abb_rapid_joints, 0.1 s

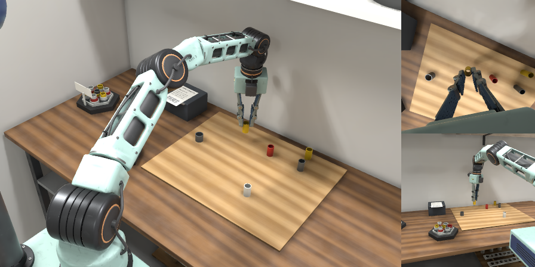R joints -22 65 -40 46 39 76 -45, 715 105 101, 6 5 -100, 62 -78 0, 20. Torso joints 298. Base. Camera -261 -518 907, 61 51 -60, 65 -76 1
MoveAbsJ [-22.1,64.7,-39.9,45.7,39.4,75.6,-44.8], vmax, fine, tool0;
g_MoveTo 20.1;
Set_torso [297.6];
Set_base [0.0,0.0,0.0];

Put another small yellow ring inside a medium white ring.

MoveAbsJ [-28.4,57.4,-39.3,57.4,36.5,72.8,-52.9], vmax, fine, tool0;
g_MoveTo 15.9;
Set_base [0.0,-0.1,0.0];
